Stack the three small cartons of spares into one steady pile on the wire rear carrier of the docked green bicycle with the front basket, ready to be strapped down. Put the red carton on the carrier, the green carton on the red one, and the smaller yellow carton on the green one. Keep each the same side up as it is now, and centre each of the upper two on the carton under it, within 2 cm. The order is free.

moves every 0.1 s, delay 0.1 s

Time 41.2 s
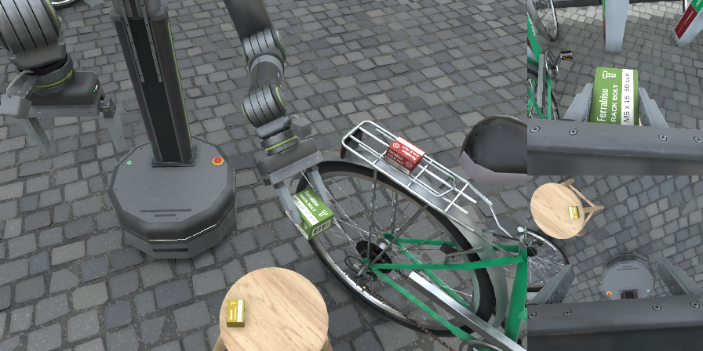C549 R427617365500600500400500498110e390588424 L525654359540565435415500447054e501633465

L527491544501495501500
L527492543501495501500
L528492543501496500500
L528493544501496500500
L528494544501495501500
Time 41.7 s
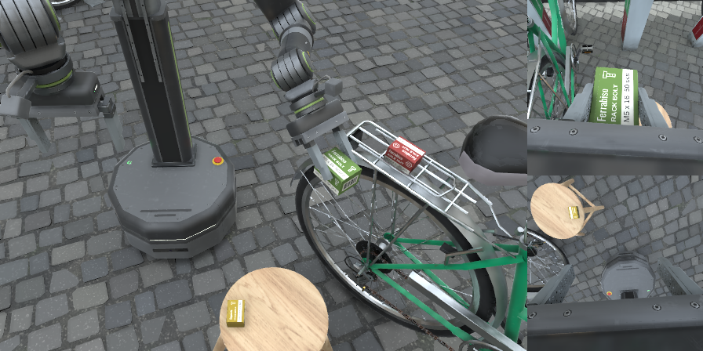C549 R427617365500600500400500498110e390588424 L541650383545567440420500441054e519629486

L528495543501495501500
L529496543501495500500
L529497542501496500500
L530498542501496501500
L531500541501495501500
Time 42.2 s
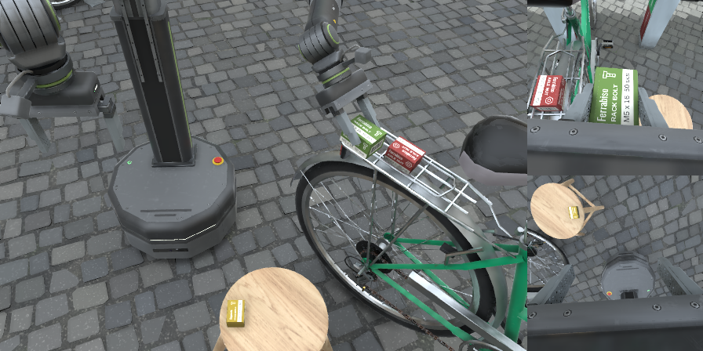C549 R427617365500600500400500498110e390588424 L557649406548569446425500434054e538611507

L532502540501495500500
L532505537501496500500
L531508531501497500500
L529511525501497500500
L524513517
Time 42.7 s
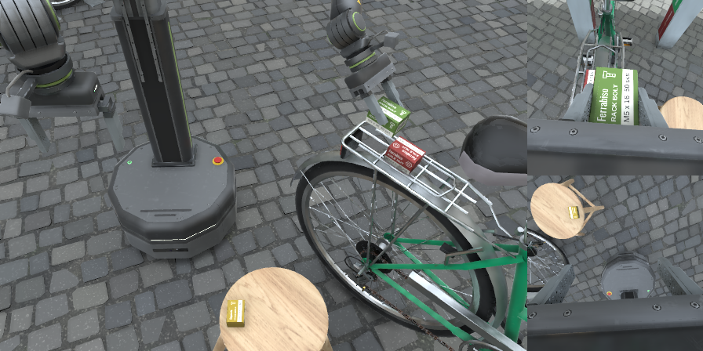C549 R427617365500600500400500498110e390588424 L576653425552570451430501428054e547588520

L518514509500499500500
L512512503
L507508499
L503503499
hold
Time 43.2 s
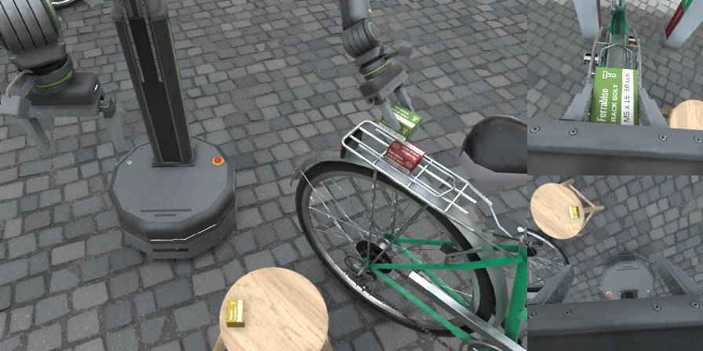C549 R427617365500600500400500498110e390588424 L584660427552570451431501427054e545592521

L498498502
L498498502
hold
hold
L507503493
L515509486500500501500
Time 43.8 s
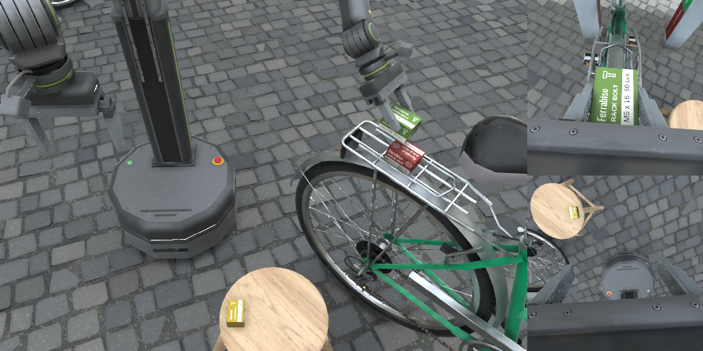C549 R427617365500600500400500498110e390588424 L584660427552570452431501427054e545592521

L515515486
L511518490
L505516495
L500511499
L499504501
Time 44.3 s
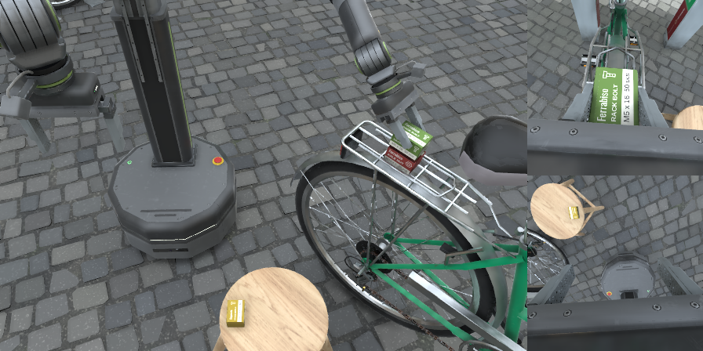C549 R427617365500600500400500498110e390588424 L591669420551571452431500427054e541604513

L499500502
L499500502
hold
L499500502500500500522
hold
hold
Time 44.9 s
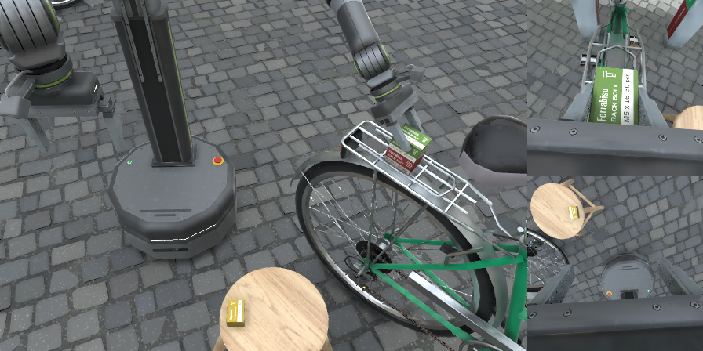C549 R427617365500600500400500498110e390588424 L591670420551571451431500427054e540606513

hold
L499499501
hold
L498496501
L494488505
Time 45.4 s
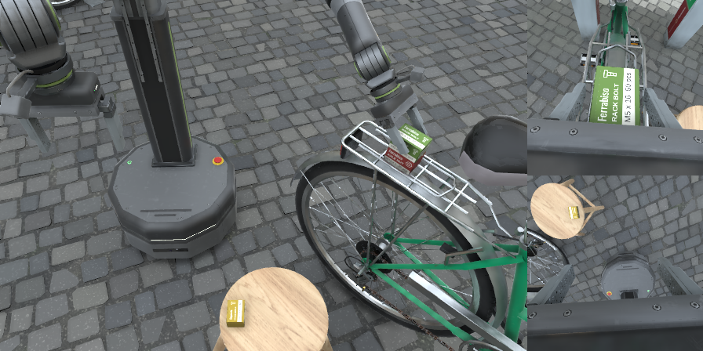C549 R427617365500600500400500498110e390588424 L591671420551571452431500427076e540606513

L489479508
L481472509
L474470507
L464474500500501500500
L455481491500502500500
